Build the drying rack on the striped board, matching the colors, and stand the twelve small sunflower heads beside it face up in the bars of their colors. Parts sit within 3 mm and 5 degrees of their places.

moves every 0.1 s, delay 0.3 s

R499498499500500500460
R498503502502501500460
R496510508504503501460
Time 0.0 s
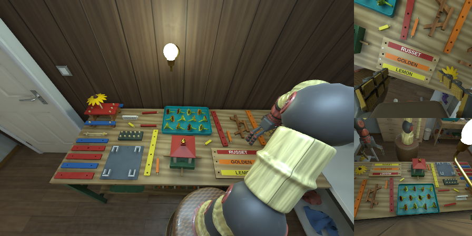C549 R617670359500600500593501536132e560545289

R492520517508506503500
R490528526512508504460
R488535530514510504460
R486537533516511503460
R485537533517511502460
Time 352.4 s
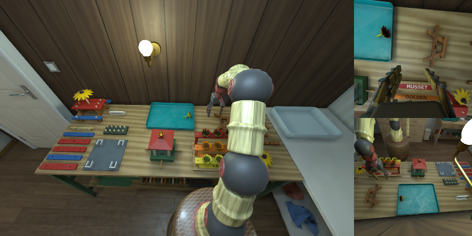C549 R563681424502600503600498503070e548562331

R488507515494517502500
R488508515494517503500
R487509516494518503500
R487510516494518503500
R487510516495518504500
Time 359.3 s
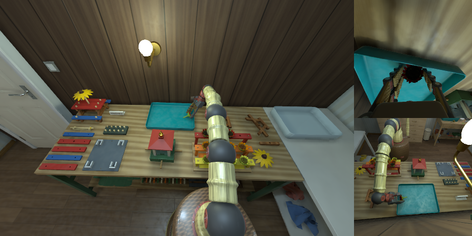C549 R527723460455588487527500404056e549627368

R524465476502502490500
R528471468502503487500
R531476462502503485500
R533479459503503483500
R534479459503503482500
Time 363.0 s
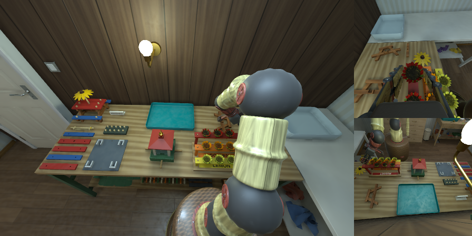C549 R603669380567574499498500400056e544547304

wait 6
R499500499
R499502499499500500500
R499503499
R499503499
R499503498
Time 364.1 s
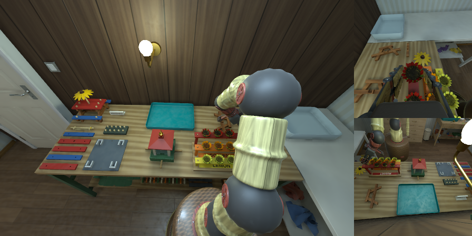C549 R603670380567574498498499400056e544547305

R500503498
R500504499
R500504499499500500500
R499504499
R499504499
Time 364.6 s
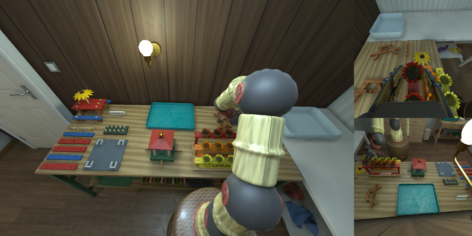C549 R603673380567574498498499400056e545548306

R499504498
R499503498
R499503498
R500504499
R500504499
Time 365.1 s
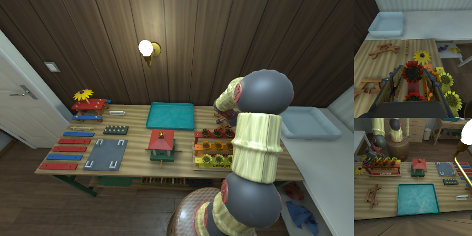C549 R602676380567574497498498400056e545550308

R499504499
R499504499
R499504498
R500503498
R500503499
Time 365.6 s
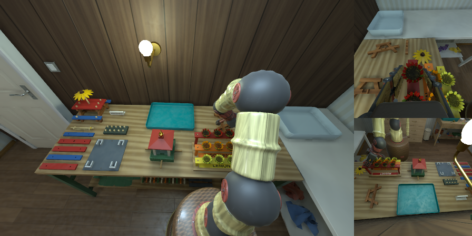C549 R602679380567574497498498400056e545551310

R500504499
R499504499
R499504499
R499504498
R500504498
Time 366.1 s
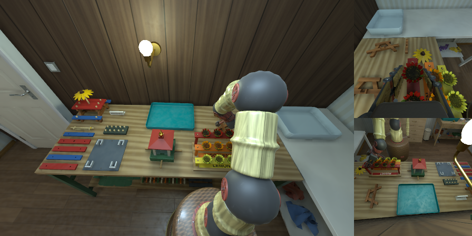C549 R603682380567574497498497400056e545552312

R500503499
R499501499
R499498498
hold
R500498499
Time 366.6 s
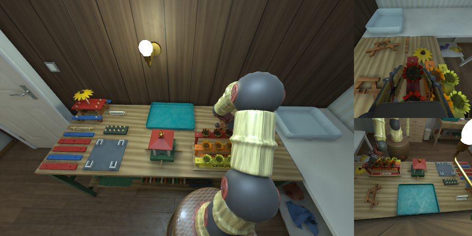C549 R603684380567574497498498400056e546554314

hold
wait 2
R499498499500500500510
R499498499501500500509
hold
hold
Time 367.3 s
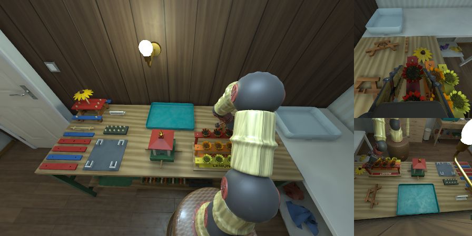C549 R603684380567574497498497400056e546553313

hold
hold
hold
R496492498
R490485498500500500515
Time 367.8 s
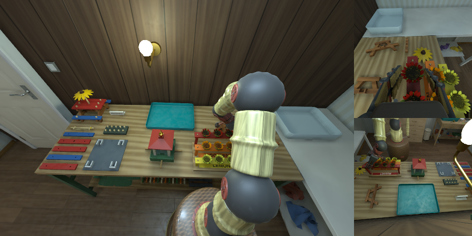C549 R602684380567574498498498400065e546553313

R481474497500500502500
R473466495500500504500
R466463492500500508500
R463464488500500511500
R461465486500500513500
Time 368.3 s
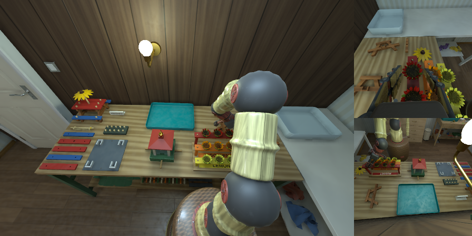C549 R597677379566575498499498400065e542548305

R460466485500500515500
R459467485500500516500
R460467485500500515500
R460467485500500515500
R460467485500500516500
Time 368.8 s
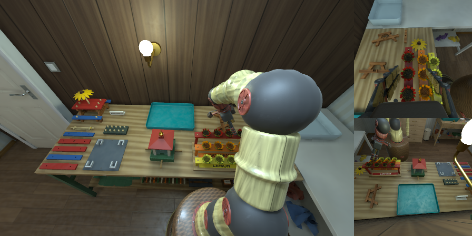C549 R577658374548588499500499400080e539538285

R461467486500501515500
R463469487500501514500
R469474489500500512500
R476480491500500510500
R484485493500500508500
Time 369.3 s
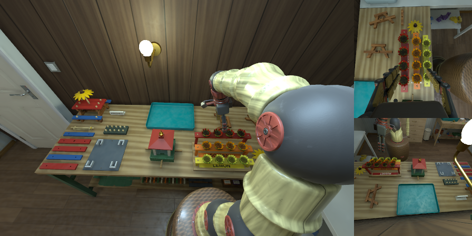C549 R556641367524597500500500400080e537534268

R489490495500500505500
R494494497500500503500
R497496498
hold
hold
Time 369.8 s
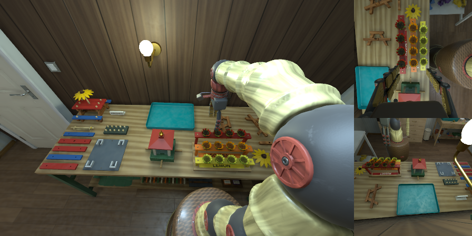C549 R545633363510599501501501400080e537533262

hold
hold
hold
R502499499
hold
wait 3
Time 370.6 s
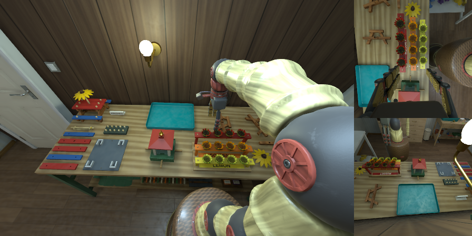C549 R545633363509600501500501400080e537533262

hold
hold
hold
hold
hold
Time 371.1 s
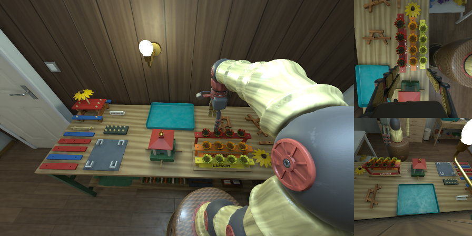C549 R545633363509600501500501400080e537533262

hold
hold
hold
hold
hold
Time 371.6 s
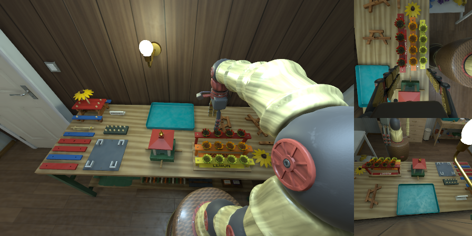C549 R545633363509600501500501400080e537533262

done
